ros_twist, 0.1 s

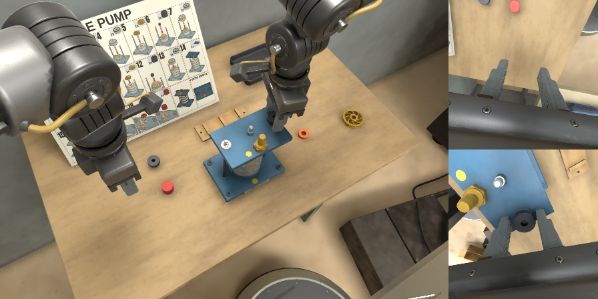R 479 -57 184, 0 0 -100, 96 -28 0, 37. L 480 261 226, 0 0 -100, -100 0 0, 44. Camera 200 243 739, 41 -27 -87, -50 -87 3

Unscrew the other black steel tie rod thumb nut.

right_twist: {linear: {x: -0.009, y: 0.001, z: 0.001}, angular: {x: 0.01, y: 0.00, z: -1.94}}
right_gripper: {position: 0.037}
left_twist: {linear: {x: 0.000, y: 0.000, z: 0.000}, angular: {x: 0.00, y: 0.00, z: 0.00}}
left_gripper: {position: 0.044}
